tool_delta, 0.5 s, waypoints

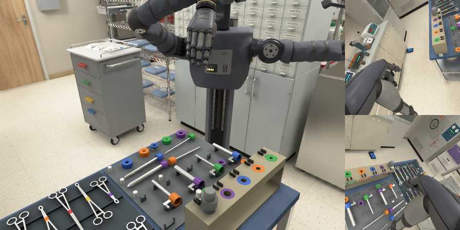R 97 199 759, 0 100 1, -27 1 -96, 96, tips 15 -12 123, 21 106 124, 4 106 125, -13 107 122, -28 104 102. L 563 240 794, 0 100 1, 27 -1 96, 72, tips 15 12 123, 16 -105 124, 6 -44 75, -10 -40 66, -22 -39 60. Base. Camera 590, -1 46 89, 100 3 0

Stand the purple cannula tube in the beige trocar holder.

R499494497499500500500 L501504498501500500501t500500500i500500500m500500500r500500500l500500500 B499500442
